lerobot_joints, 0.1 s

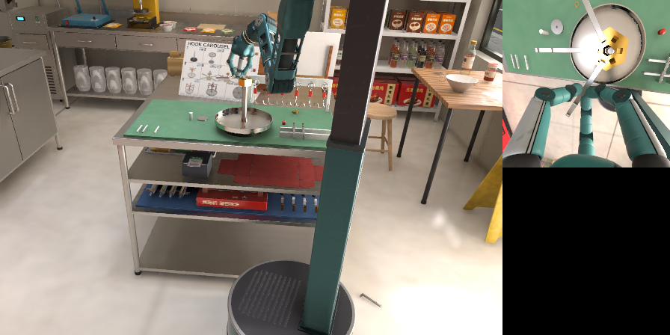R joints 58 15 114 34 -88 145, 379 -321 1076, 20 -6 -98, -96 19 -21, 3, tips 0 -15 152, 6 4 148, -6 3 148. Torso joints 835. Base. Camera -189 1199 1558, 27 -83 -49, -94 -33 4
{"j1.pos": 57.9, "j2.pos": 14.9, "j3.pos": 114.4, "j4.pos": 34.4, "j5.pos": -87.8, "j6.pos": 144.8, "grip.pos": 2, "thumb_x.pos": 0.0, "thumb_y.pos": -15.4, "thumb_z.pos": 152.0, "index_x.pos": 6.1, "index_y.pos": 3.5, "index_z.pos": 148.3, "middle_x.pos": -6.0, "middle_y.pos": 3.5, "middle_z.pos": 148.1, "t1.pos": 835.1, "forward.pos": 0.0, "left.pos": 0.0, "turn_left.pos": 0.0}

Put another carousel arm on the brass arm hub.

{"j1.pos": 58.0, "j2.pos": 13.9, "j3.pos": 114.2, "j4.pos": 34.6, "j5.pos": -85.9, "j6.pos": 143.9, "grip.pos": 0, "thumb_x.pos": 0.0, "thumb_y.pos": 0.9, "thumb_z.pos": 143.5, "index_x.pos": -6.2, "index_y.pos": -3.6, "index_z.pos": 139.6, "middle_x.pos": 6.3, "middle_y.pos": -3.6, "middle_z.pos": 139.6, "t1.pos": 835.1, "forward.pos": 0.0, "left.pos": 0.0, "turn_left.pos": 0.0}
